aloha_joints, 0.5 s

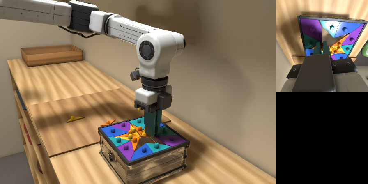R joints -11 81 97 83 -82 -82 4, 764 -289 103, 0 0 -100, -97 -23 0, 10. Torso joints 439. Base. Camera 422 -757 440, 49 79 -37, 85 -52 2
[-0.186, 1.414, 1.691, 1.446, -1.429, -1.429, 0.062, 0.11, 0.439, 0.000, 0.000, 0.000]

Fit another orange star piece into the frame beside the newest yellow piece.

[-0.186, 1.414, 1.690, 1.445, -1.429, -1.430, 0.064, 0.24, 0.439, 0.000, 0.000, 0.000]
